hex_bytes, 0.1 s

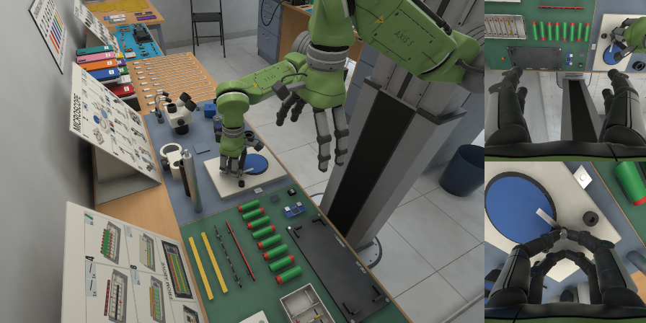R -27 577 552, -1 100 -2, -34 -2 -94, 5, tips 18 -12 145, 18 8 145, -18 5 145, -18 -5 145. L 129 315 389, 0 100 0, -42 0 91, 126, tips 18 74 147, 18 -74 147, -18 -74 147, -18 74 147. Base. Camera 614, 0 70 72, 100 0 0

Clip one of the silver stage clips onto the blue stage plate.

8008007CD800800800FFF800800800800800800800800800800800800800800800800800800000800800800800800800800800800800800800800800800
